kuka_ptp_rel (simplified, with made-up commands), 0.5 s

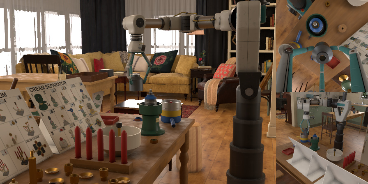R joints 91 44 -91 92 -90 89 -142, 540 -164 243, 1 0 -100, 98 18 1, 65, tips 0 -38 199, 34 20 199, -34 20 200. Torso joints 411. Base. Camera 63 1535 457, 26 -95 -15, -96 -26 -1

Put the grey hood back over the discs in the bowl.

PTP_REL {A1 4.26, A2 -2.04, A3 1.72, A4 10.99, A5 4.42, A6 3.35, A7 13.23}
GRIP(50.5)
